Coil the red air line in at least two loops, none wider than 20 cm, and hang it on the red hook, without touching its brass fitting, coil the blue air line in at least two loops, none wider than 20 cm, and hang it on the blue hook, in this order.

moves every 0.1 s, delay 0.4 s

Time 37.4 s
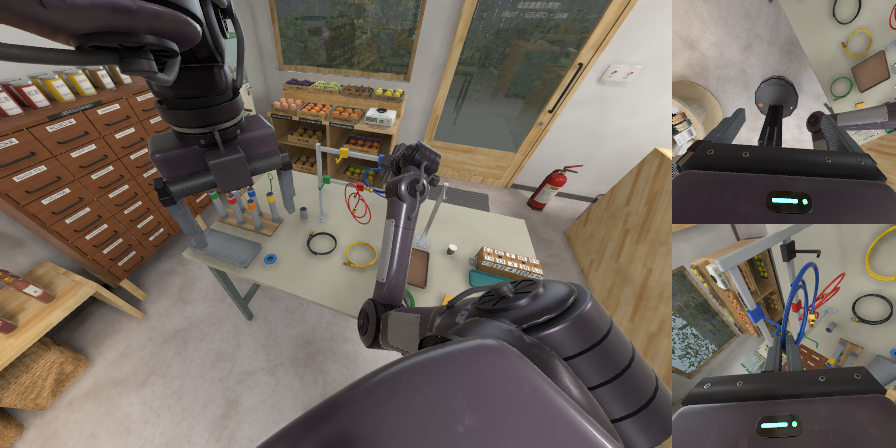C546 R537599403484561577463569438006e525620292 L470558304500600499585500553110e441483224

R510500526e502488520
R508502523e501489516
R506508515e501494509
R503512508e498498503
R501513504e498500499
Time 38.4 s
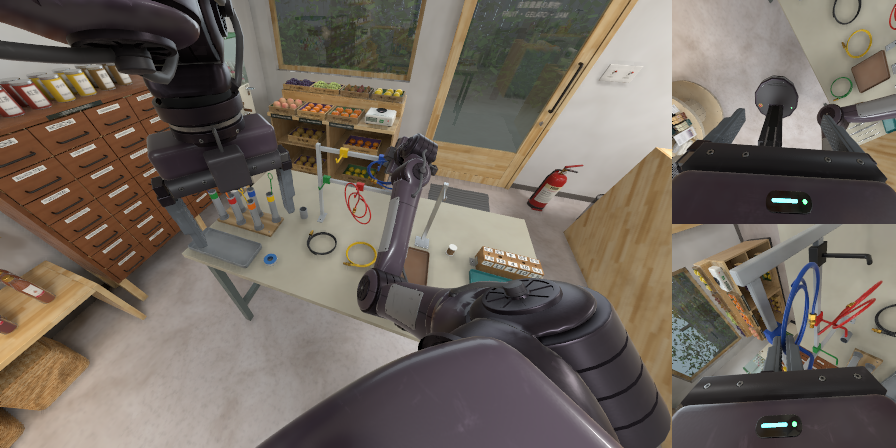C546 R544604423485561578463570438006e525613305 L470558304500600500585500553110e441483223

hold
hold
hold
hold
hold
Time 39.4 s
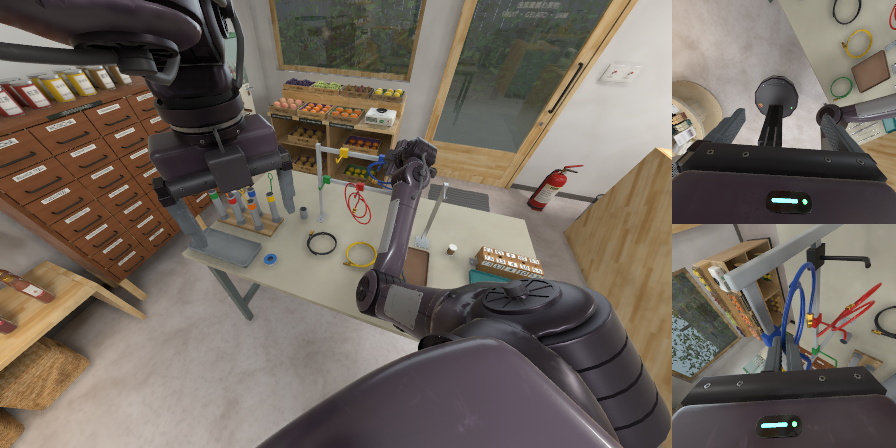C546 R544606424485561578463570438006e524613304 L470558304500600499585500553110e441483224

hold
hold
hold
hold
hold
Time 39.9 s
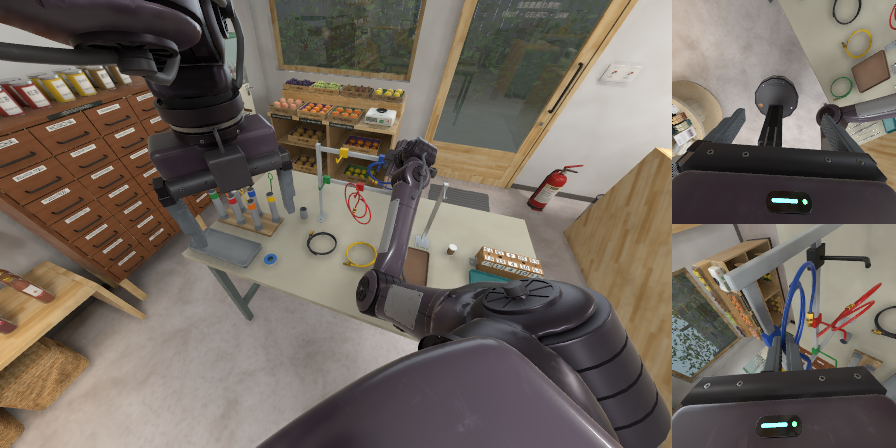C546 R544606424485561578463570438006e524613304 L470558304500600499585500553110e441483224

hold
R499500499500500500532
hold
hold
hold
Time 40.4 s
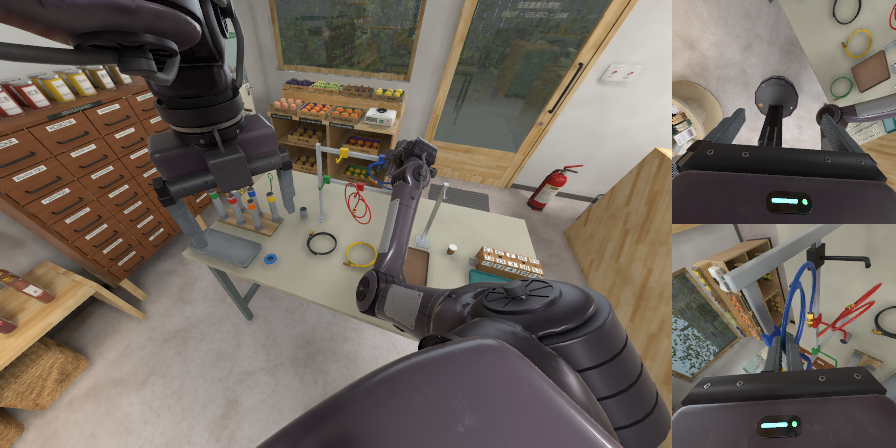C546 R544606424485561578463570438006e524613304 L470558304500600499585500553110e441483224

hold
R500498498
hold
hold
R498498495
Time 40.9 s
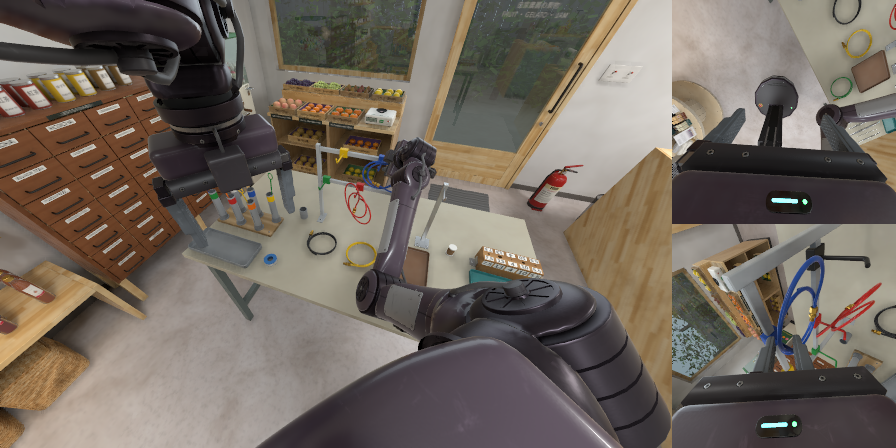C546 R544606424484561578463569438031e524613304 L470558304500600499585500553110e441483224

R495497484
R491493473
R487487465
R486481461500500500532
R485477460
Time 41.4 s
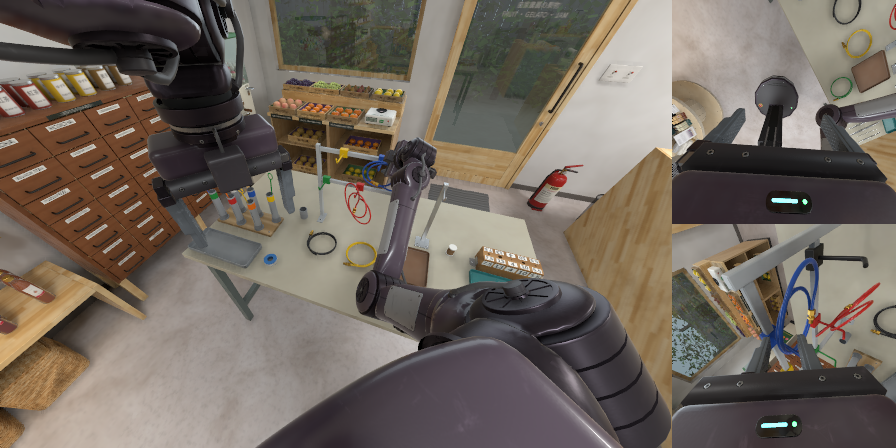C546 R543606422485561578463569438038e524613304 L470558304500600499585500553110e441483224

R486476462
R489479469
R492485478
R496492488
hold
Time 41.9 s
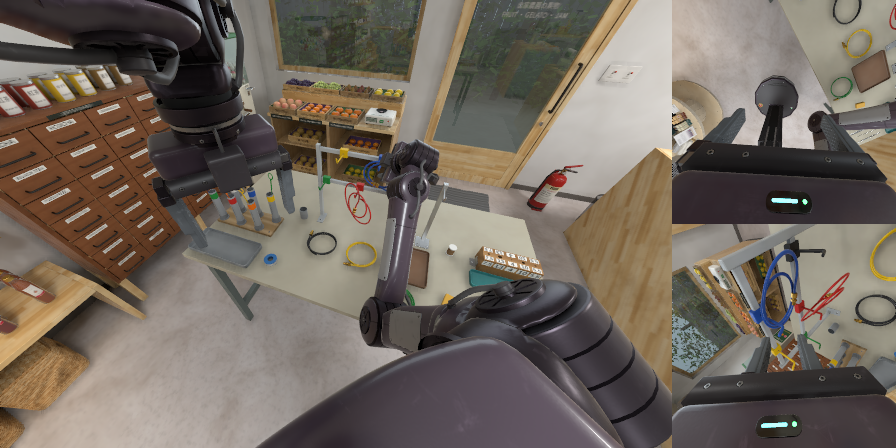C546 R537597403485561578463570439039e526620293 L470558304500600500585500553110e441483224

hold
hold
hold
hold
hold
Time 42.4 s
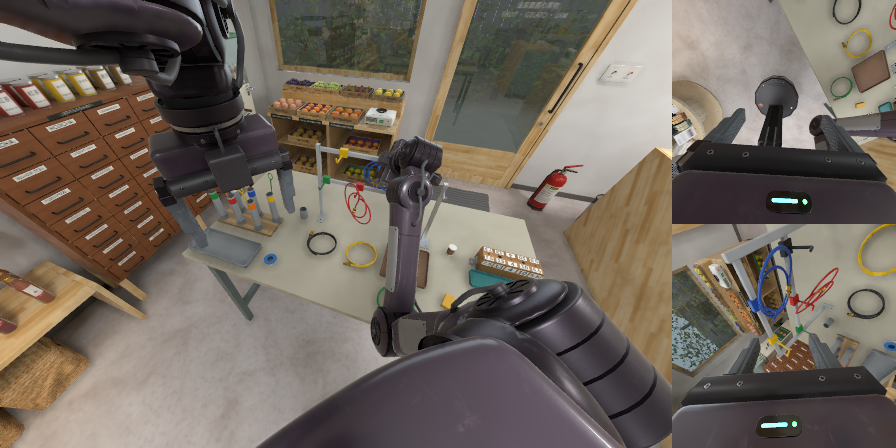C546 R534592395485561578463569438070e531623290 L470558304500600499585500553110e441483224

hold
hold
hold
hold
hold
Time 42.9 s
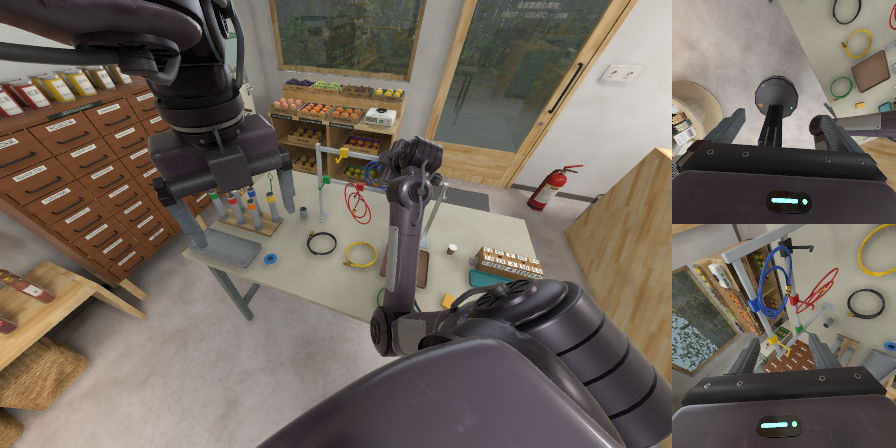C546 R534592395484561578463569438070e531623290 L470558304500600499585500553110e441483224

hold
hold
hold
hold
hold
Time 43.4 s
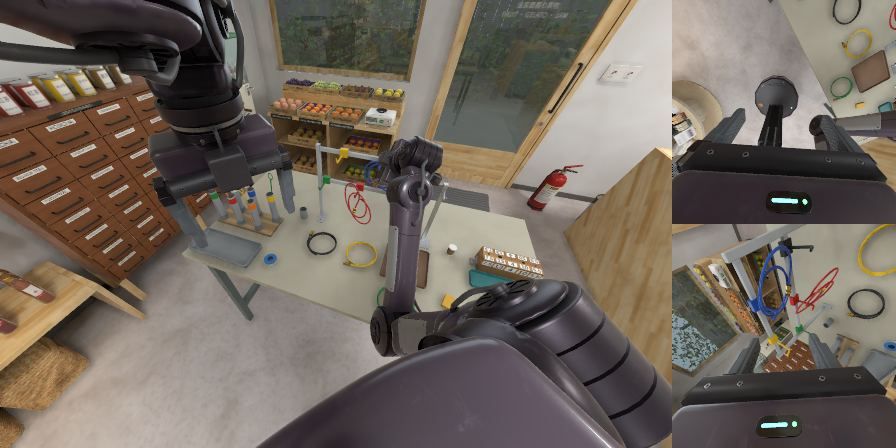C546 R534592396484561578463569438070e531623290 L470558304500600499585500553110e441483224

hold
hold
hold
hold
hold
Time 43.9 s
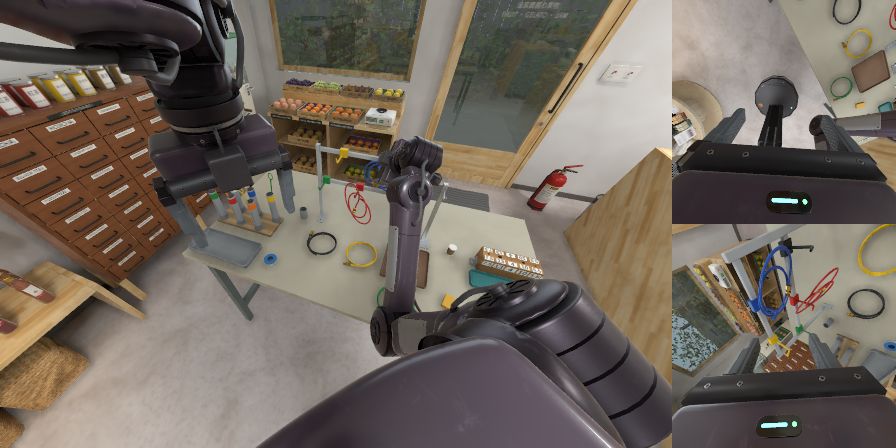C546 R534592396484561578463569438070e531623290 L470558304500600499585500553110e441483224

done
